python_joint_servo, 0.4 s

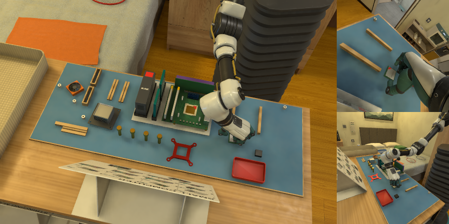R joints 33 20 62 54 -90 -80, 517 -300 22, 0 0 -100, 30 95 0, 32, tips 16 15 108, 16 79 109, 6 43 74, -10 41 66, -22 39 60. Torso joints 454. Base. Camera 1094 -679 1113, -54 12 -83, 15 99 5
arm.servo_j([0.569, 0.351, 1.089, 0.935, -1.571, -1.393])
arm.gripper.move(0.032)
arm.move_thumb(0.016, 0.015, 0.108)
arm.move_index(0.016, 0.079, 0.109)
arm.move_middle(0.006, 0.043, 0.074)
arm.move_ring(-0.010, 0.041, 0.066)
arm.move_little(-0.022, 0.039, 0.060)
torso.move(0.454)
base.move(0.000, 0.000, 0.000)

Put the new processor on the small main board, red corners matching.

arm.servo_j([0.574, 0.346, 1.059, 0.929, -1.554, -1.413])
arm.move_thumb(0.015, 0.014, 0.108)
arm.move_index(0.015, 0.080, 0.109)
arm.move_little(-0.021, 0.039, 0.060)
